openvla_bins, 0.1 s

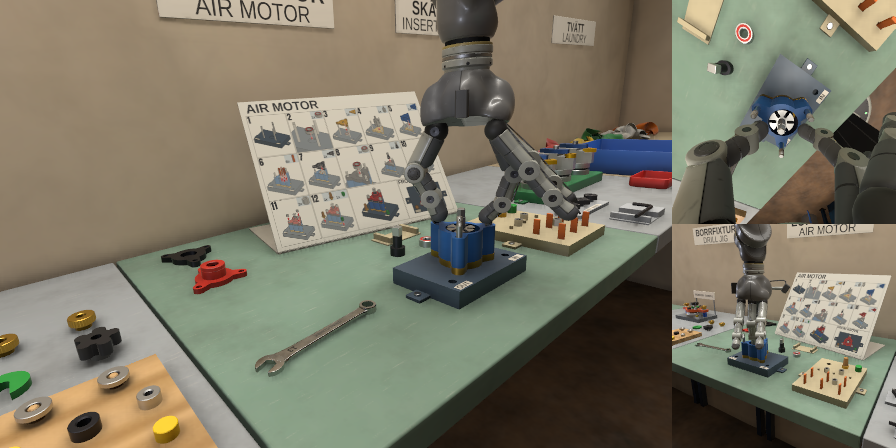R 173 -22 549, 7 96 27, 93 4 -37, 39, tips 0 -33 175, 30 124 157, 0 29 178, -30 120 161. Base. Camera 250, -7 -96 -28

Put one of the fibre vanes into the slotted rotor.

139 118 132 129 116 123 4 128 134 125 128 127 129 128 119 124 128 126 130 128 128 128
